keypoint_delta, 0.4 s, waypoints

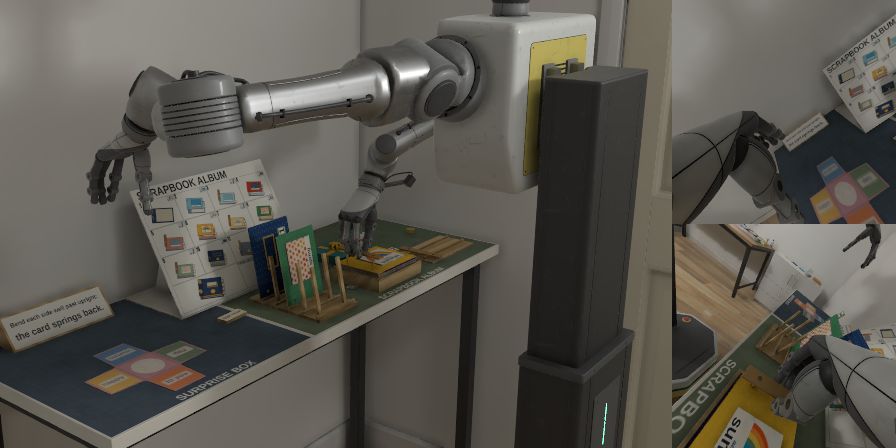R 60 678 2043, 0 100 0, -62 0 -79, 20, tips 15 31 134, 26 67 136, 7 68 135, -11 44 69. L -371 428 1558, 0 100 0, 78 0 -62, 104, tips 9 10 133, 25 -112 135, 6 -113 135, -11 -113 131. Base. Camera 766, 0 29 96, 100 0 0

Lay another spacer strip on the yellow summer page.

R495512503504499490510499496t500502500i500499499m500499500r500500500 L500500500 B500500500
